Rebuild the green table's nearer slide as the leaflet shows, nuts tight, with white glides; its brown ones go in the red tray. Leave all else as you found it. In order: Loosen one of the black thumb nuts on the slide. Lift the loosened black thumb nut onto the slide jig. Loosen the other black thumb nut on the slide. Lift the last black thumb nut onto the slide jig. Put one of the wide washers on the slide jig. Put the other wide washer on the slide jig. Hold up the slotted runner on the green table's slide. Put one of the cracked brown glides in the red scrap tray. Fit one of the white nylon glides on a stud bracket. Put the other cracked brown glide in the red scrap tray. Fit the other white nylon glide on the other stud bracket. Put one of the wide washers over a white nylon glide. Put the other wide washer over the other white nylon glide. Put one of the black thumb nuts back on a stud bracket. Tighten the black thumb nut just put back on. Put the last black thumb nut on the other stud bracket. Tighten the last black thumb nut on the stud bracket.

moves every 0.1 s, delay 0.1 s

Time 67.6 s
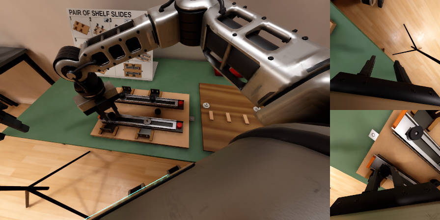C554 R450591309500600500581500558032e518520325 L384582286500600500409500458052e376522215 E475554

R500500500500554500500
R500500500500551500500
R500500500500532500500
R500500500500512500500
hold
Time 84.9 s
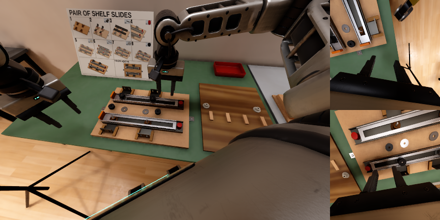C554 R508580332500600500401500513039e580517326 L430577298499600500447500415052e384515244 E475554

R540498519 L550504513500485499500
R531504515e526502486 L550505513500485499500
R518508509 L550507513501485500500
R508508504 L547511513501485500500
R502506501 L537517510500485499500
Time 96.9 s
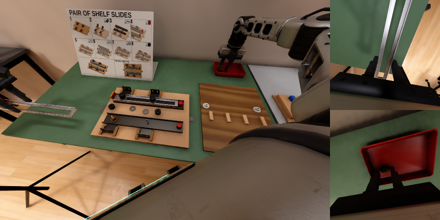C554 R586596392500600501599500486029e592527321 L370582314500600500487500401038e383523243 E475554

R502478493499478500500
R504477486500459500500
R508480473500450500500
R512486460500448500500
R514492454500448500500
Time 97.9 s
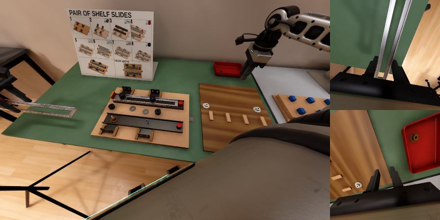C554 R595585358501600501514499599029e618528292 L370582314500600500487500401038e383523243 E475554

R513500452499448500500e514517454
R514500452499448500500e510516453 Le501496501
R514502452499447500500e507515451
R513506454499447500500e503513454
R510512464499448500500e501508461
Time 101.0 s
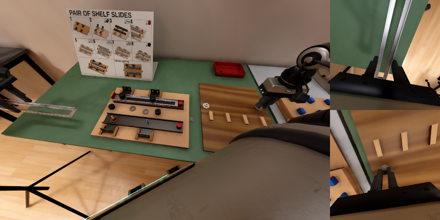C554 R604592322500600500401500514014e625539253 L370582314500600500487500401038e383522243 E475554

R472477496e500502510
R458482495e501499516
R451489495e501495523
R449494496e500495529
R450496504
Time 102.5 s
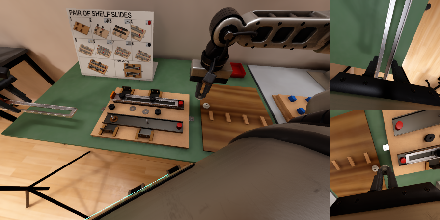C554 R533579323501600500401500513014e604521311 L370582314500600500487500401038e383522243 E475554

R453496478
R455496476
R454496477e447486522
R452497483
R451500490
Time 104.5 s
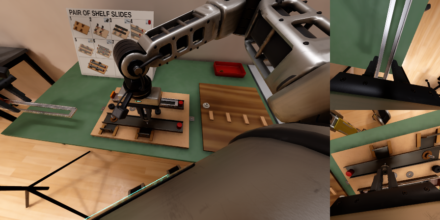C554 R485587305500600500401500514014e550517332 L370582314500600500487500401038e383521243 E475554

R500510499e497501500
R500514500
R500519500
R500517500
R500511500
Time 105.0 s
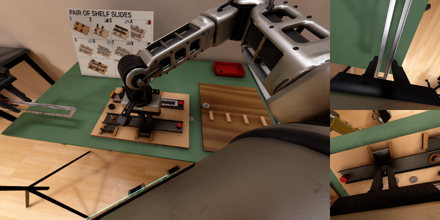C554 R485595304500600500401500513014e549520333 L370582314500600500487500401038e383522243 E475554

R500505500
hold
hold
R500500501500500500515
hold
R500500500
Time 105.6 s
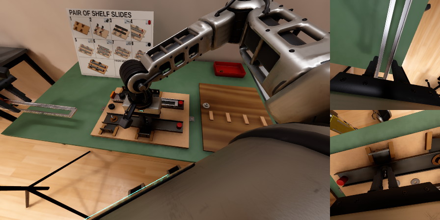C554 R485597304500600500401500513023e548522333 L370582314500600500487500401038e383522243 E475554

hold
R500497500
R500493500
R500487500
R500482500
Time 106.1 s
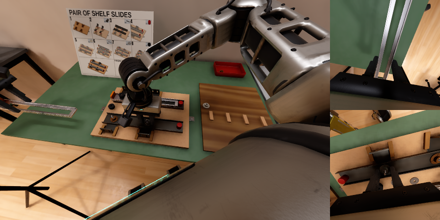C554 R485595304500600500401500513029e548521333 L370582314500600500487500401038e383522243 E475554

R495480501
R485480501
R472484503
R458490506
R450495507
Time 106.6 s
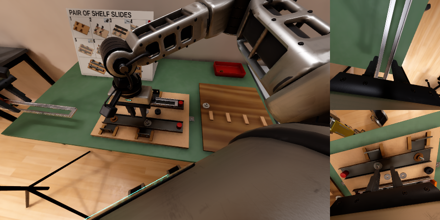C554 R476585305500600500401500513029e544517332 L370582314500600500487500401038e383522243 E475554

R448499507
R453503506
R462507505
R474510503
R486510502
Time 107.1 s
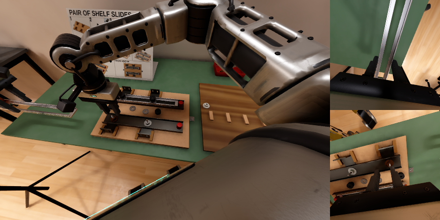C554 R452587309501600500401501513029e521520326 L370582314500600500487500401038e383522243 E475554

R495507501
hold
R500501500
hold
hold
R500509500
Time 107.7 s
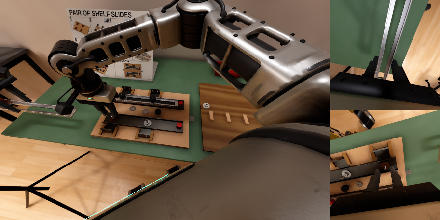C554 R450589309500600500401500513029e519521325 L370582314500600500487500401038e383522243 E475554

R500518500
R500520500
R500516500
R500509500
hold
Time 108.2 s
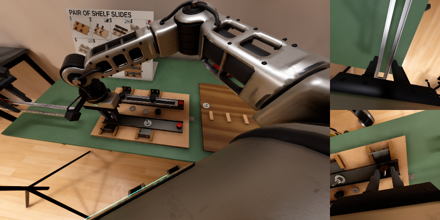C554 R450596309500600500401500513029e519525325 L370582314500600500487500401038e383522243 E475554

hold
R500500500500500500483
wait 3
R500500500500500500497
hold
hold
R500494500
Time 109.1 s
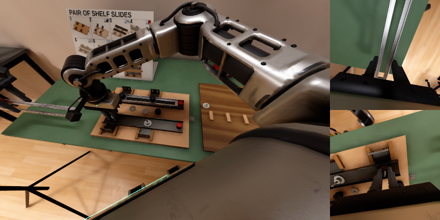C554 R450597309500600500401500513015e519526325 L370582314500600500487500401038e383522243 E475554

R500488500
R500481500e502486500
R501476500500502500500
R506473503500511500500
R513474507500521500500
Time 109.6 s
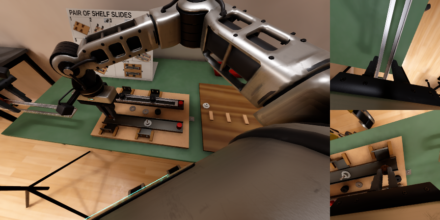C554 R450588309500600500401500516015e519521325 L370582314500600500487500401038e383522243 E475554

R526479515500525500500
R539486521500526500500
R546493525499526500500
R547498526499526500500
R547501526500526499500
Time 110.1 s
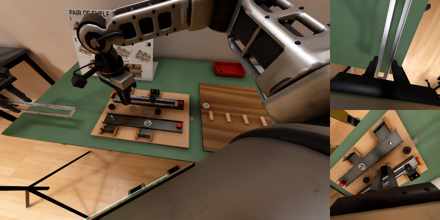C554 R468580319499600500419500559015e536515330 L370582314500600500487500401038e383522243 E475554

R547501525500526499500
R547501525500526500500e548496498
R547500526500526500500
R547500526500526499500
R547501526500526499500
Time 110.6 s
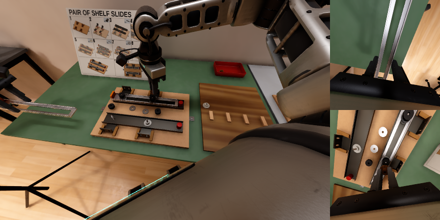C554 R493580333499600500456500590015e563513331 L370582314500600500487500401038e383521243 E475554

R547501525500526500500
R547501526500526500500
R547501526500526499500
R547501526500526499500e533504484
R547500526500526500500e530502483
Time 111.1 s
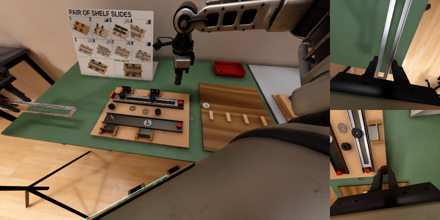C554 R519580347500600500504500600015e585517324 L370582314500600500487500401038e383521243 E475554

R547500526500526500500
R547501525500526499500
R547501526500526499500
R547501526500526500500
R547501526500526500500
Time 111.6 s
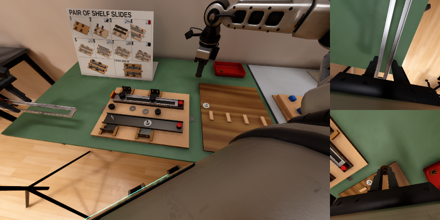C554 R544581360500600500550501586015e599520316 L370582314500600500487500401038e383522243 E475554

R547501525501526499500
R546501525501526499500
R546501525500526500500
R547500526500526500500e500498500
R547500526500526499500
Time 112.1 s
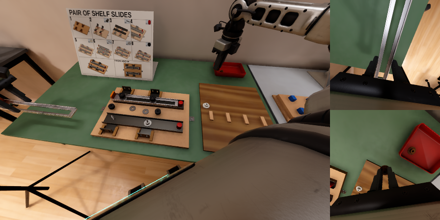C554 R569581374499600499585501553015e604522311 L370582314500600500487500401038e383522243 E475554

R546501526501526499500
R546505525501526500500
R544509525500526500500
R535515520500525499500
R522519514501524499500
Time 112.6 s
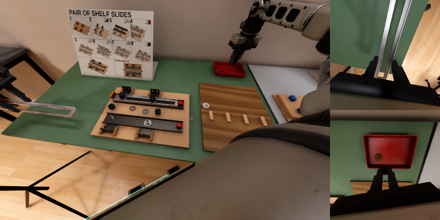C554 R593584387499600499600501506015e600522315 L370582314500600500487500401038e383521243 E475554

R511517507501516499500
R504512503500507500500
R501506501500502500500
hold
hold
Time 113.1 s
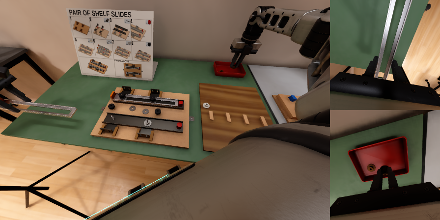C554 R598590390500600500599500486015e595526319 L370582314500600500487500401038e383521243 E475554

hold
R499506500
R499513500
R500519500
R500520500
R500515500
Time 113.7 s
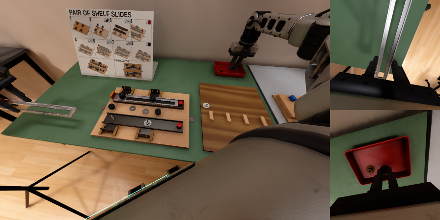C554 R598595390500600500599500486015e595527319 L370582314500600500487500401038e383521243 E475554

R500509500501500500514
hold
R500501500500500500500
R500500500
hold
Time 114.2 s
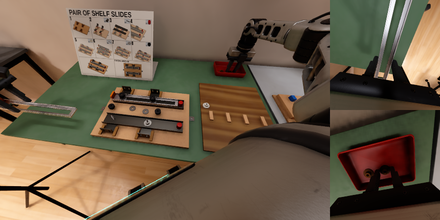C554 R598600390500600500599500486029e594529319 L370582314500600500487500401038e383521243 E475554

hold
hold
R500495500
R500490500
R501484500
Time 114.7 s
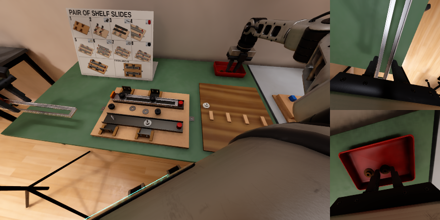C554 R597598390500600500599500486029e595529319 L370582314500600500487500401038e383521243 E475554

R500480499500496500500
R495477494500478500500
R490476488500460500500
R483480477500452500500e523489479
R475486467500451500500
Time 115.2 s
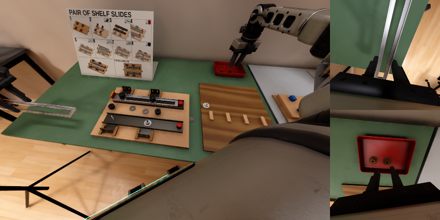C554 R595587386500600501597500526029e599525315 L370582314500600500487500401038e383521243 E475554

R469492460499451500500
R467496459499449500500
R466499458499448500500
R466500457499448500500
R466499456499448500500
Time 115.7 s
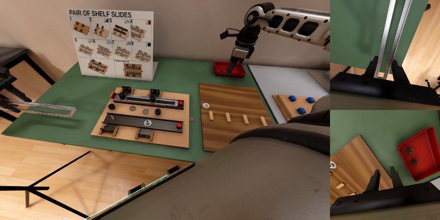C554 R578584365501600501536499593029e611525302 L370582314500600500487500401038e383522243 E475554

R466499457499448500500
R466500457499448500500
R466501456499448501500
R466503457499448501500
R467506458499448500500
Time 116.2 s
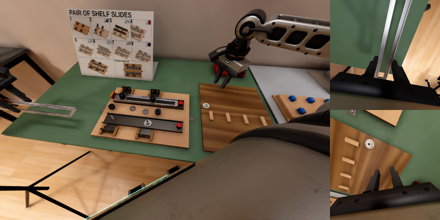C554 R560584342500600501444499583029e616527296 L370582314500600500487500401038e383522243 E475554

R473511465499447500500
R480517475499449500500
R489517486499464500500
R495513494499482500500
R499507498499494500500
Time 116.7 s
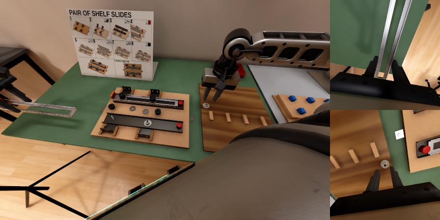C554 R549590329500600501401500516029e615528298 L370582314500600500487500401038e383522243 E475554

R500503500
hold
hold
R500508499
R500515498
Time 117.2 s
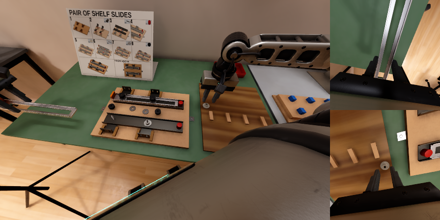C554 R549593328500600500401500514029e614528299 L370582314500600500487500401038e383522243 E475554

R500518498
R500515500
R500509500
hold
hold
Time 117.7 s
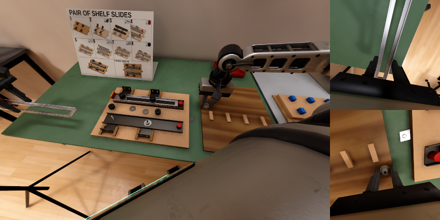C554 R549599328500600500401500514029e614529300 L370582314500600500487500401038e383522243 E475554

R500499500500500500483
hold
hold
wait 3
R500496500
R500490500
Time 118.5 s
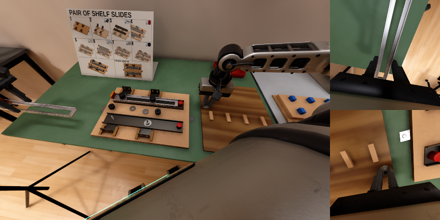C554 R549599328500600500401500514015e614529300 L370582314500600500487500401038e383522243 E475554

R500484500
R499480500
R495477499
R487475498
R473477496
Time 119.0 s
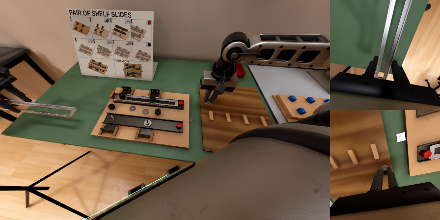C554 R548590328500600500401500514015e614528299 L370582314500600500487500401038e383522243 E475554

R460481494
R452487493e464487539
R450493492e460487538
R449496492e456488535
R449496492
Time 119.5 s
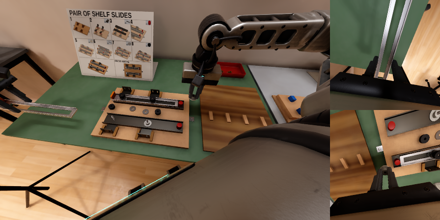C554 R528582325501600500401501514015e599523316 L370582314500600500487500401038e383522243 E475554

R449495492
R450496492
R450496492
R450496492
R449496492
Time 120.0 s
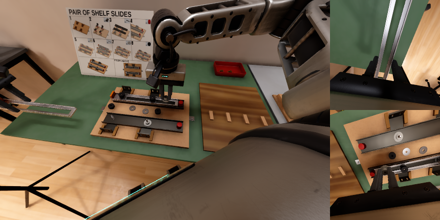C554 R500579320501600500401501514015e571518330 L370581314500600500487500401038e383521243 E475554

R449496492e448494505
R450495492e450494501
R450495492e450496497
R450497492
R450499492
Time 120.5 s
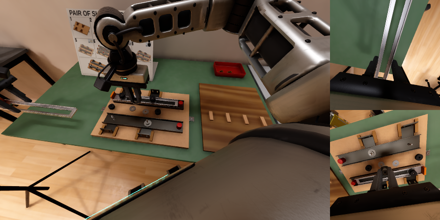C554 R473577316501600500401501514015e543516332 L370582314500600500487500401038e383522243 E475554

R455505493
R462512494
R475517497
R487518499
R496513500
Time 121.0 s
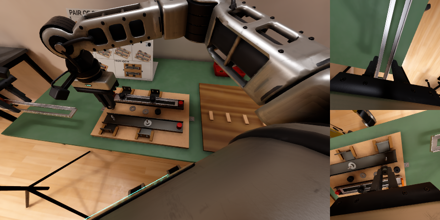C554 R451582313501600500401501514015e521520326 L370582314500600500487500401038e383522243 E475554

R500507501
R501503501
hold
R500500500
hold
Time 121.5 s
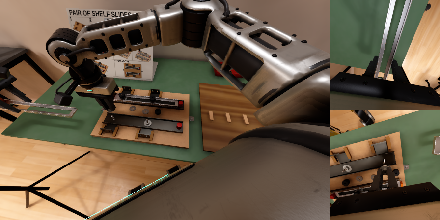C554 R451585313500600500401500514015e521521326 L370582314500600500487500401038e383522243 E475554

R500501499
R500503493
R499506488
R499507490
R499508495
R500508498
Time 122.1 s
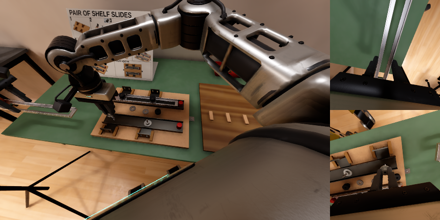C554 R450588309500600500401500514015e520523326 L370582314500600500487500401038e383522243 E475554

R500509499
R500515500
R500520500
R500517500
R500511500
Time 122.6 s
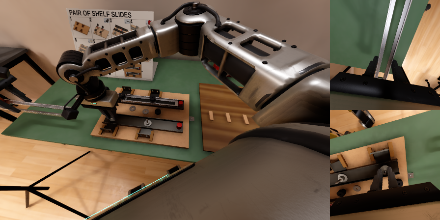C554 R450595309500600500401500514015e519526325 L370582314500600500487500401038e383522243 E475554

hold
hold
hold
R500500500500500501514
hold
